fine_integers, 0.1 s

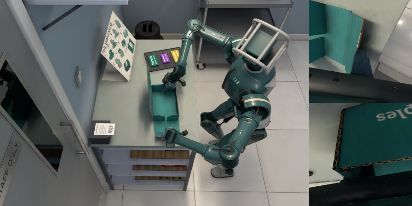R 514 -104 24, 49 0 -87, -8 100 -4, 11. L 474 263 37, 4 -44 -90, -7 89 -44, 0. Base. Camera 517 1005 1438, 3 -58 -82, -100 -3 -1
51431,-10433,2388,-1180,26304,-295,1104,47442,26301,3724,-1143,30338,-7115,0,0,0,0

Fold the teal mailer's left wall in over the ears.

51550,-10412,1581,-1237,26152,-561,895,47715,23563,6152,-1141,30528,-6265,28,9,-20,-4
